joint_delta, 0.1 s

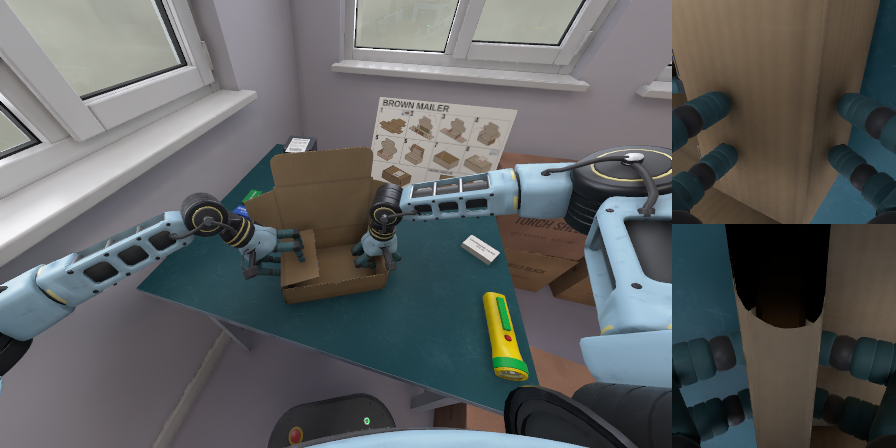R joints 102 41 -122 106 -88 64 151, 450 -169 3, 2 1 -100, -2 100 1, 5, tips 19 -11 107, 19 10 106, -19 10 106, -19 -11 106. L joints 66 47 -74 108 -87 64 145, 445 48 74, 1 -57 -82, -2 82 -57, 58, tips 19 37 119, 19 -37 119, -19 -37 119, -19 36 119. Torso joints 574. Base. Head -9 47. Camera 127 -12 534, 67 -11 -73, -16 -99 0

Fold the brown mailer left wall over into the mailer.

R489492497487498493496495t500502499i500496499m500497499r500505498 L501496499495500502499501t500500500i500499501m500499500r500500500 T499 B500500500
